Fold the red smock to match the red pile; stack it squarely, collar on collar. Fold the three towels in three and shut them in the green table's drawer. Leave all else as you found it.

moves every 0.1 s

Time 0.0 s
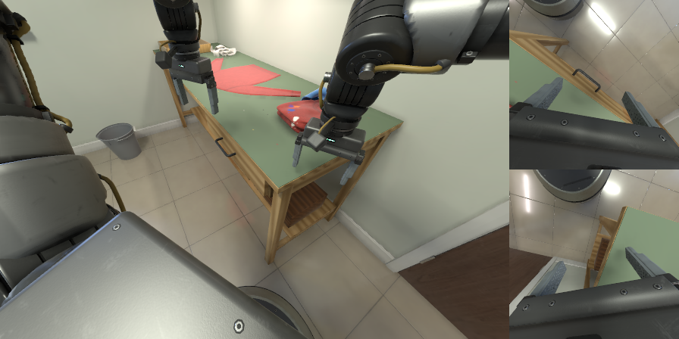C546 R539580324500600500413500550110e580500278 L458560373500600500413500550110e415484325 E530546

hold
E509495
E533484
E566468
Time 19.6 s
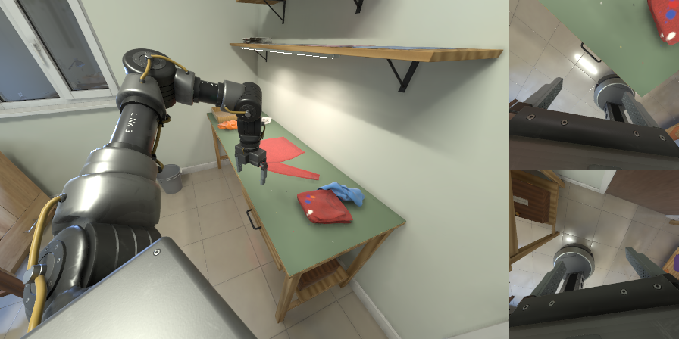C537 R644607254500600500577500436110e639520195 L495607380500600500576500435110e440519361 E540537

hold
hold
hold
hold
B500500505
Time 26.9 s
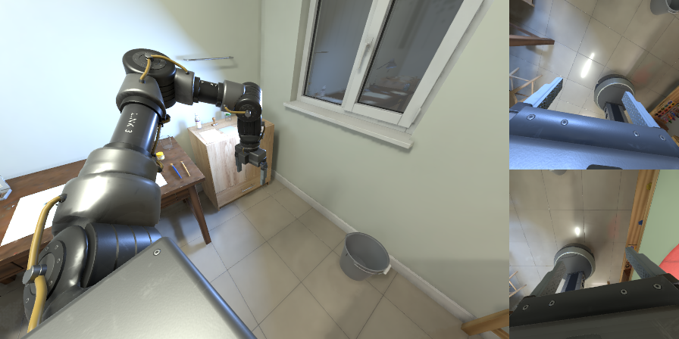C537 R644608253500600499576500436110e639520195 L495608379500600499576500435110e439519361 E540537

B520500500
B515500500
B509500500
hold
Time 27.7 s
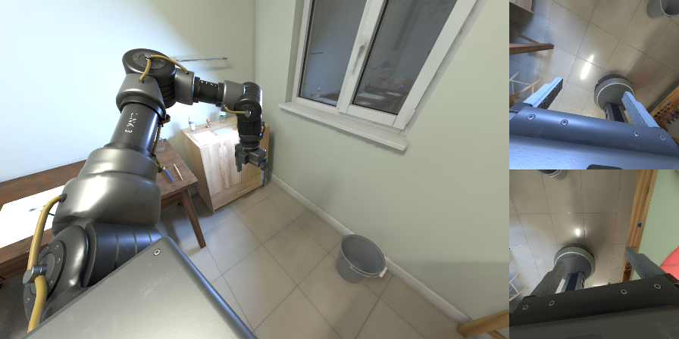C537 R644607253500600500576500435110e640520195 L495607380500600500576500435110e440519361 E540537

R502501500 L503500500 B511500472
B513500465
B514499459
B516499455
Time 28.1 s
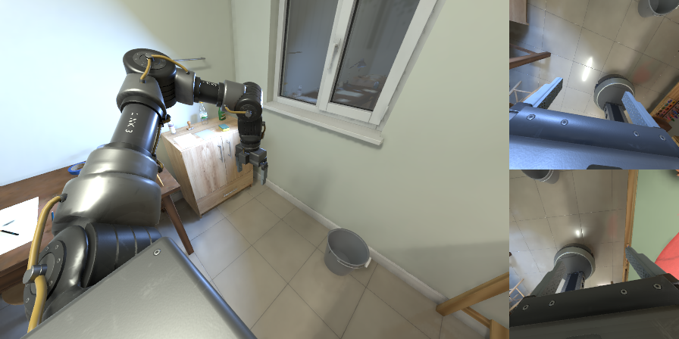C537 R644607253500600500576500435110e639520195 L496607379500600500576500435110e440519361 E540537

R500500498 B518499450
L501500500 B521499445
B522499440
R501500500 B524499435
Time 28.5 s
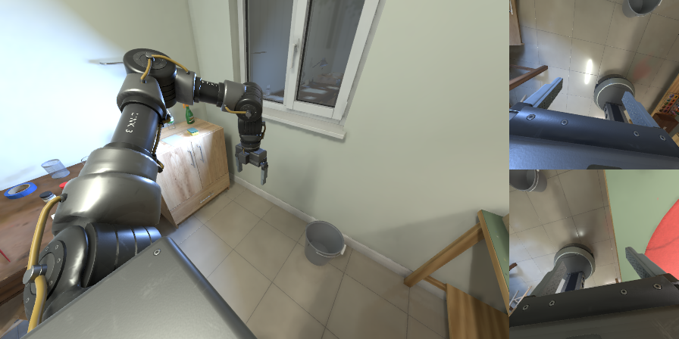C537 R644607253500600500576500435110e640520194 L496607379500600500576500435110e441519361 E540537

B525498430
L501499499501501500500 B527498426
R501501499500501500500 B528498425
B529498423
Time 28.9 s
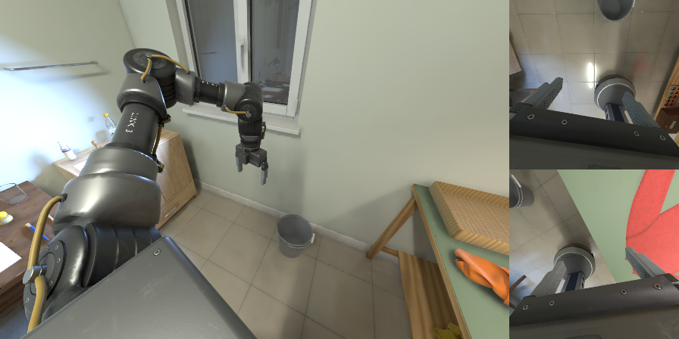C537 R644607253500600500576500435110e639520195 L496607379500600500576500435110e440519361 E540537

B530498420
R500499499 B531497416
R501500499 B531497416
B531497415
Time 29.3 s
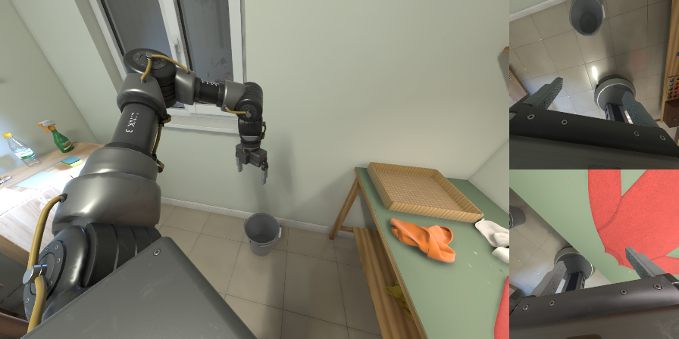C537 R644607253500600500576500435110e639520194 L496607379500600500576500435110e440519361 E540537

B532497414
B532497414
L500500500 B533497413
B532497415
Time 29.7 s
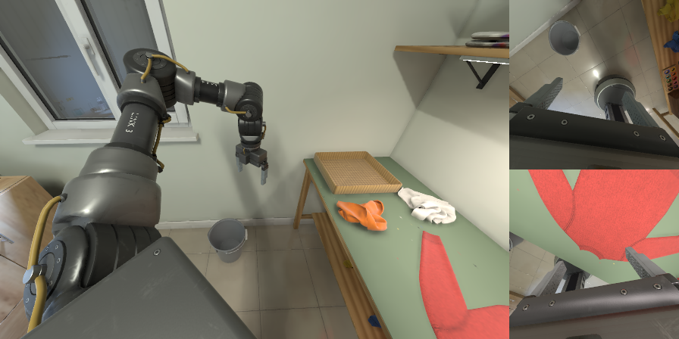C537 R644607253500600500576500435110e639520194 L496607379500600500576500435110e441519361 E540537

B531497416
B530497417
B530497419
B529497422
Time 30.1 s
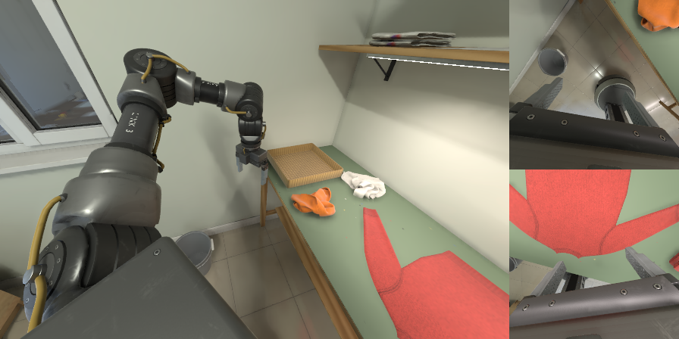C537 R644607253500600500576500435110e639520194 L496607380500600500576500435110e441519361 E540537

B528498426
B527498429
B525498432
L499499499 B523498434
